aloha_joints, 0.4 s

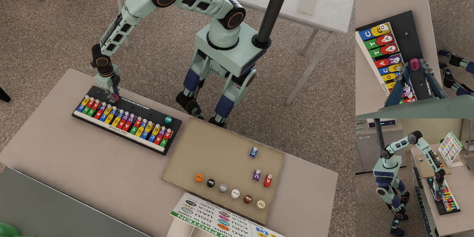R joints 16 50 -10 92 11 39 38, 527 -213 65, 0 0 -100, -94 -35 0, 31. Torso joints 414. Base. Camera 857 513 1188, -36 -33 -87, -71 71 2
[0.286, 0.870, -0.166, 1.603, 0.197, 0.687, 0.662, 0.22, 0.414, 0.000, 0.000, 0.000]

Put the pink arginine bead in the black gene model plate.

[0.288, 0.889, -0.163, 1.603, 0.200, 0.667, 0.659, 0.16, 0.414, 0.000, 0.000, 0.000]
